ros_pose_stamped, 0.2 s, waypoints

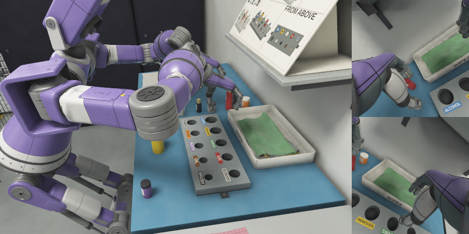R 567 -83 167, 6 0 -100, 100 -1 6, 63, tips 15 8 124, 21 86 125, 4 85 125, -13 86 122. L 569 103 167, 5 0 -100, -100 1 -5, 62, tips 15 -8 124, 21 -85 125, 4 -85 125, -13 -86 122. Base. Camera 353 -818 597, 6 85 -52, 99 -12 -8
right_pose: {position: {x: 0.5674, y: -0.0827, z: 0.1672}, orientation: {x: 0.711, y: 0.703, z: 0.022, w: 0.024}}
right_gripper: {position: 0.0626}
right_thumb: {thumb_x: 0.0154, thumb_y: 0.0081, thumb_z: 0.1240}
right_index: {index_x: 0.0206, index_y: 0.0858, index_z: 0.1254}
right_middle: {middle_x: 0.0042, middle_y: 0.0855, middle_z: 0.1252}
right_ring: {ring_x: -0.0126, ring_y: 0.0856, ring_z: 0.1219}
left_pose: {position: {x: 0.5689, y: 0.1028, z: 0.1672}, orientation: {x: -0.703, y: 0.711, z: -0.018, w: 0.017}}
left_gripper: {position: 0.0622}
left_thumb: {thumb_x: 0.0148, thumb_y: -0.0082, thumb_z: 0.1244}
left_index: {index_x: 0.0212, index_y: -0.0853, index_z: 0.1255}
left_middle: {middle_x: 0.0042, middle_y: -0.0854, middle_z: 0.1255}
left_ring: {ring_x: -0.0127, ring_y: -0.0859, ring_z: 0.1219}
base: {forward: 0.0000, left: 0.0000, turn_left: 0.000}

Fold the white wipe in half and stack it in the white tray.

right_pose: {position: {x: 0.5670, y: -0.0829, z: 0.1675}, orientation: {x: 0.711, y: 0.703, z: 0.022, w: 0.024}}
right_gripper: {position: 0.0628}
right_thumb: {thumb_x: 0.0152, thumb_y: 0.0079, thumb_z: 0.1239}
right_index: {index_x: 0.0206, index_y: 0.0859, index_z: 0.1254}
right_middle: {middle_x: 0.0043, middle_y: 0.0856, middle_z: 0.1252}
right_ring: {ring_x: -0.0126, ring_y: 0.0858, ring_z: 0.1220}
left_pose: {position: {x: 0.5688, y: 0.1027, z: 0.1674}, orientation: {x: -0.703, y: 0.711, z: -0.018, w: 0.017}}
left_gripper: {position: 0.0620}
left_thumb: {thumb_x: 0.0149, thumb_y: -0.0085, thumb_z: 0.1244}
left_index: {index_x: 0.0212, index_y: -0.0855, index_z: 0.1255}
left_middle: {middle_x: 0.0042, middle_y: -0.0856, middle_z: 0.1255}
left_ring: {ring_x: -0.0126, ring_y: -0.0861, ring_z: 0.1219}
base: {forward: -0.0086, left: 0.0241, turn_left: 0.000}
